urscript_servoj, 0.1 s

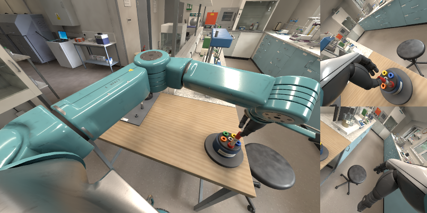R joints 22 105 5 115 96 -70 28, 414 -419 315, 0 0 -100, 100 0 0, 96, tips 15 -12 123, 21 106 124, 4 106 125. L joints 102 3 -90 94 60 -91 90, 481 -70 198, 1 1 -100, -100 2 0, 20, tips 16 -30 125, 25 -64 126, 6 -65 125. Torso joints 352. Base. Head 34 42. Camera 123 47 515, 62 42 -67, 56 -83 0
servoj([0.3788, 1.8312, 0.0956, 2.0143, 1.6820, -1.2213, 0.4824]) # right
rq_move(0) # right
set_thumb([0.015, -0.012, 0.123]) # right
set_index([0.021, 0.106, 0.124]) # right
set_middle([0.004, 0.106, 0.125]) # right
servoj([1.7836, 0.0445, -1.5628, 1.6382, 1.0402, -1.5811, 1.5655]) # left
rq_move(201) # left
set_thumb([0.016, -0.030, 0.125]) # left
set_index([0.025, -0.064, 0.126]) # left
set_middle([0.006, -0.065, 0.125]) # left
set_torso([0.352])
set_base([0.000, 0.000, 0.0000])
set_head([0.5924, 0.7279])

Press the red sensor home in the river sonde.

servoj([0.3779, 1.8303, 0.0947, 2.0142, 1.6808, -1.2204, 0.4821]) # right
servoj([1.7928, 0.0449, -1.5704, 1.5771, 1.0564, -1.5395, 1.5207]) # left
rq_move(188) # left
set_thumb([0.016, -0.026, 0.125]) # left
set_index([0.024, -0.067, 0.126]) # left
set_middle([0.006, -0.067, 0.125]) # left
set_head([0.5913, 0.7280])
